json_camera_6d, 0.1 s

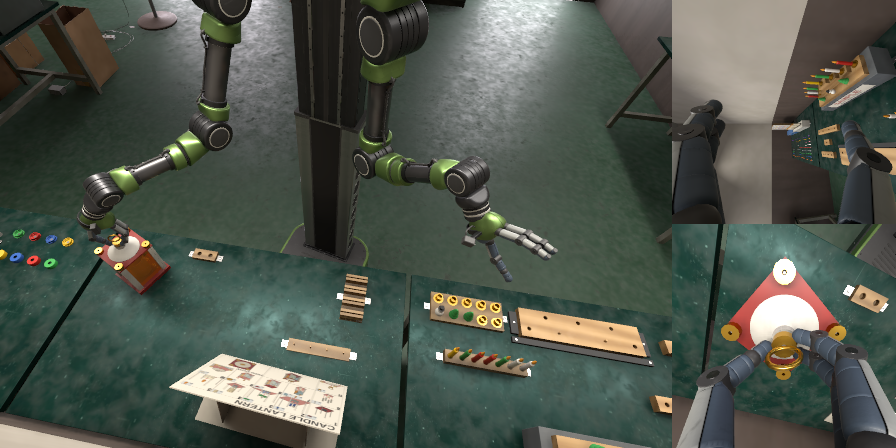R -711 54 1114, -3 58 81, 95 -23 19, 21, tips 0 -21 145, 12 18 147, -12 17 147. L 420 91 766, 59 73 -33, -11 48 87, 126, tips 0 75 145, 12 -74 147, -12 -74 147. Base. Camera 1176, 3 -58 -81
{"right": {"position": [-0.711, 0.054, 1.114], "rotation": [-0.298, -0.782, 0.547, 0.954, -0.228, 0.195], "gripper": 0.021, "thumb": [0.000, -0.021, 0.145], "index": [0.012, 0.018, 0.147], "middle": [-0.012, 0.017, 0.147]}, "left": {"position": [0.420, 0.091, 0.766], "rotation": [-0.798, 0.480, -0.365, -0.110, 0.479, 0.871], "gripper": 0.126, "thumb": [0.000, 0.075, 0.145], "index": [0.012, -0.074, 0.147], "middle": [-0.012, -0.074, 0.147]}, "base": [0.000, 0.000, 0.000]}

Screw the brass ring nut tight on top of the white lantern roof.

{"right": {"position": [-0.713, 0.053, 1.114], "rotation": [0.142, -0.804, 0.577, 0.990, 0.131, -0.061], "gripper": 0.005, "thumb": [0.000, -0.013, 0.143], "index": [0.012, 0.014, 0.146], "middle": [-0.012, 0.012, 0.145]}, "left": {"position": [0.420, 0.091, 0.766], "rotation": [-0.798, 0.480, -0.365, -0.110, 0.479, 0.871], "gripper": 0.126, "thumb": [0.000, 0.075, 0.145], "index": [0.012, -0.074, 0.147], "middle": [-0.012, -0.074, 0.147]}, "base": [0.000, 0.000, 0.000]}
